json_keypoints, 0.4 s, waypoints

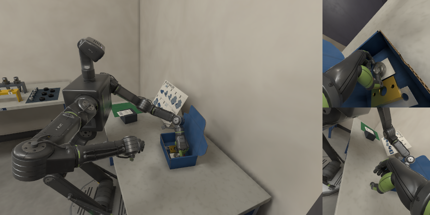R 265 -256 966, 1 17 -99, 10 98 17, 31, tips 15 24 124, 21 70 125, 4 70 125, -12 70 122, -28 72 109. L 537 -105 817, 0 -2 -100, -16 99 -2, 20, tips 17 -22 107, 17 -70 108, 6 -45 63, -11 -43 56, -22 -42 51. Base. Camera 330 -910 1569, 9 89 -45, 100 -7 5
{"right": {"points": [264.8, -276.2, 1083.8, 262.8, -280.7, 961.2, 268.1, -230.5, 970.0], "thumb": [14.7, 23.8, 124.1], "index": [21.1, 69.9, 125.1], "middle": [3.8, 70.2, 124.8], "ring": [-12.5, 70.2, 121.5], "little": [-27.7, 72.4, 109.3]}, "left": {"points": [536.6, -103.0, 937.4, 533.8, -85.4, 817.1, 540.0, -124.5, 817.7], "thumb": [17.5, -22.5, 106.6], "index": [17.2, -69.6, 108.0], "middle": [6.3, -44.5, 63.2], "ring": [-10.5, -42.8, 56.3], "little": [-22.0, -41.8, 51.3]}, "base": [0.0, 0.0, 0.000]}

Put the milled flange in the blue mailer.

{"right": {"points": [265.0, -276.0, 1083.9, 263.0, -280.5, 961.3, 268.2, -230.5, 970.0], "middle": [3.8, 70.8, 124.8], "little": [-27.6, 72.0, 109.5]}, "left": {"points": [536.4, -102.7, 934.1, 532.5, -79.7, 813.8, 540.3, -128.6, 814.4], "thumb": [16.0, -15.8, 106.9], "index": [16.1, -77.7, 107.7], "middle": [6.3, -44.0, 68.7], "ring": [-10.5, -41.3, 60.3], "little": [-21.5, -40.3, 53.3]}}
